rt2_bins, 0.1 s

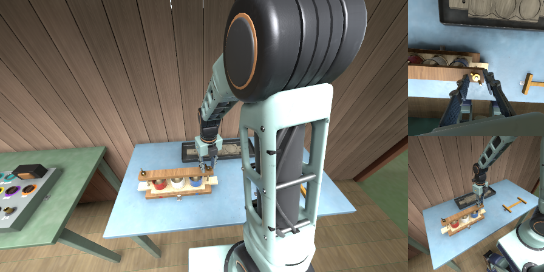R 408 77 158, 0 -1 -100, 34 -94 1, 41. Base. Camera 3 128 718, 74 -6 -67, -8 -100 0

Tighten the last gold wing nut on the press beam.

0 128 128 128 128 128 128 180 128 128 128
